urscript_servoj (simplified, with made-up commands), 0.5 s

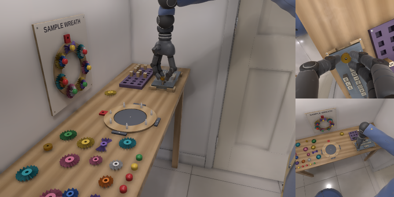R joints 120 50 -122 103 -78 16 150, 755 -383 73, 0 0 -100, 99 -17 0, 20, tips 0 -21 176, 15 21 178, -15 20 178. Torso joints 510. Base. Camera 218 540 478, 51 -74 -45, -83 -56 0
servoj([2.0894, 0.8652, -2.1269, 1.8038, -1.3529, 0.2796, 2.6189])
rq_move(222)
set_thumb([0.000, -0.021, 0.176])
set_index([0.015, 0.021, 0.178])
set_middle([-0.015, 0.020, 0.178])
set_torso([0.510])
set_base([0.000, 0.000, 0.0000])

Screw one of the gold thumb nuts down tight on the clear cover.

servoj([2.1412, 0.8425, -2.2063, 1.8059, -1.3048, 0.3050, 1.7065])
rq_move(214)
set_thumb([0.000, -0.025, 0.176])
set_index([0.015, 0.024, 0.177])
set_middle([-0.015, 0.023, 0.178])
set_torso([0.508])
